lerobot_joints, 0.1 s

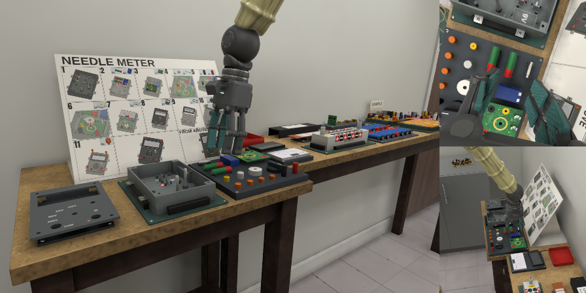R joints 147 14 -3 115 0 -29 -83, 670 -287 53, 5 16 -99, 96 -29 0, 57. Torso joints 537. Camera 268 216 219, 61 -75 -26, -77 -64 2
{"j1.pos": 146.5, "j2.pos": 13.7, "j3.pos": -2.6, "j4.pos": 115.4, "j5.pos": -0.1, "j6.pos": -28.8, "j7.pos": -82.7, "grip.pos": 51, "t1.pos": 537.4}

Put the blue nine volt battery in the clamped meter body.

{"j1.pos": 146.2, "j2.pos": 13.7, "j3.pos": -2.6, "j4.pos": 115.4, "j5.pos": -0.2, "j6.pos": -28.3, "j7.pos": -82.7, "grip.pos": 51, "t1.pos": 537.4}
